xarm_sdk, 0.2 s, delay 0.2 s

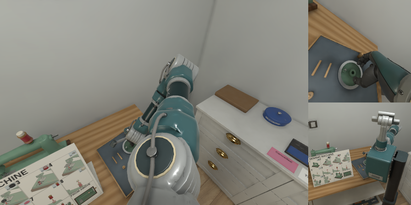R 272 -463 74, 0 0 -100, 60 -80 0, 40, tips 15 19 124, 23 75 125, 6 74 125, -10 40 66, -22 39 60. Base. Head -80 43. Camera 66 -88 758, 13 -72 -68, -99 -17 0
arm.set_servo_cartesian([271.6, -463.1, 73.5, -179.9, 0.2, 36.7])
arm.set_gripper_position(357)
arm.move_thumb(14.9, 19.0, 124.3)
arm.move_index(23.4, 74.7, 125.0)
arm.move_middle(6.5, 74.1, 125.1)
arm.move_ring(-10.2, 39.9, 65.9)
arm.move_little(-21.7, 38.7, 59.7)
base.move(0.0, 0.0, 0.0)
head.move(-80.1, 42.7)

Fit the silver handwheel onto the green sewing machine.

arm.set_servo_cartesian([272.1, -463.2, 70.1, -179.9, 0.2, 36.7])
arm.set_gripper_position(358)
arm.move_thumb(15.1, 18.9, 124.3)
arm.move_index(23.4, 74.8, 124.9)
arm.move_middle(6.4, 74.1, 125.1)
arm.move_ring(-10.3, 39.9, 65.8)
arm.move_little(-21.4, 38.6, 59.8)
base.move(-0.1, 0.0, 0.0)
